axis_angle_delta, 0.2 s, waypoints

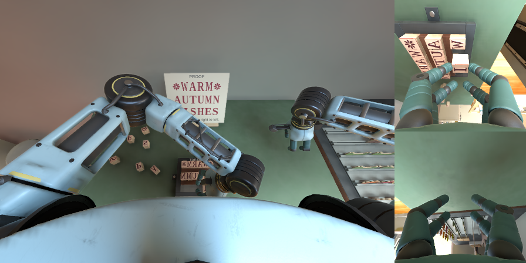R 342 -382 118, -4 -39 -92, 99 -12 1, 39, tips 18 -27 131, 19 27 131, -19 28 131, -19 -27 131. L 179 -22 87, 0 39 -92, -100 0 0, 25, tips 18 21 131, 19 -21 131, -19 -13 128, -19 13 128. Base. Head 0 60. Camera 119 -3 586, 50 0 -87, 0 -100 0

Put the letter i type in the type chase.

right position: 0.0 0.0 0.0; rotation: -0.16 -0.98 -0.06 0.1; gripper: 3.9; thumb: 0.0 0.0 0.0; index: 0.0 0.1 0.0; middle: 0.0 0.0 0.0; ring: 0.0 0.0 0.0
left position: 0.3 -0.1 -1.5; rotation: 0.79 -0.62 -0.01 0.7; gripper: 1.1; thumb: 0.0 -0.6 -0.2; index: 0.0 1.0 -0.3; middle: 0.0 0.0 0.0; ring: 0.0 0.0 0.0
base: 0.0 0.0 0.0
head: 0.1 0.0
